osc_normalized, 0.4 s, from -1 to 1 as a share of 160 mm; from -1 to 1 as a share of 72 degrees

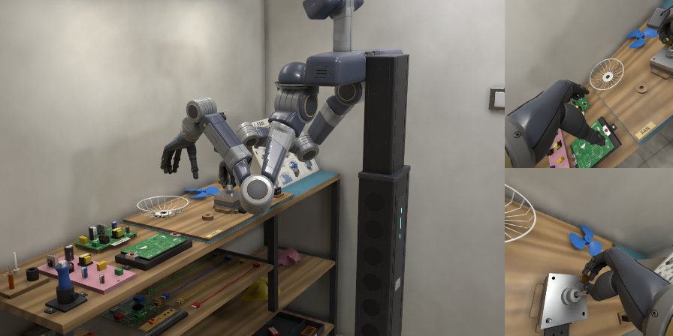R 467 15 910, 1 0 -100, 90 -43 1, 8, tips 10 37 123, 24 62 125, 6 57 123, -10 42 56, -22 42 51. L 410 334 1041, 0 0 -100, -98 21 0, 96, tips 15 9 124, 21 -102 125, 4 -102 125, -12 -103 122, -27 -100 105. Base. Camera -681 1645 1476, 52 -82 -24, -84 -53 -2

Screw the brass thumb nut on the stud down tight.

[0.000, 0.000, 0.000, 0.000, 0.000, 0.000, 0.76, -0.079, -0.085, 0.022, 0.014, 0.060, 0.014, 0.000, 0.022, 0.002, 0.000, 0.000, 0.000, 0.000, 0.000, 0.000, 0.000, 0.000, 0.000, 0.000, 0.000, 0.000, -0.98, 0.000, 0.000, 0.000, 0.000, 0.000, 0.000, 0.000, 0.000, 0.000, 0.000, 0.000, 0.000, 0.000, 0.000, 0.000, 0.000, 0.000, 0.000]
